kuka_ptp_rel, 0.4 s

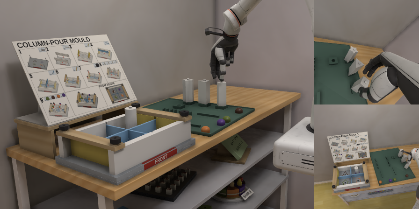R joints 33 23 96 -23 30 17, 636 -374 166, 0 1 -100, 71 -71 -1, 47, tips 22 32 177, 34 101 178, 9 100 178, -14 57 94, -31 55 84. Torso joints 572. Base. Camera -125 1073 426, 60 -77 -23, -79 -61 -4

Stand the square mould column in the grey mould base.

PTP_REL {A1 1.69, A2 2.02, A3 -2.29, A4 0.88, A5 0.50, A6 -1.31}
GRIP(46.6)
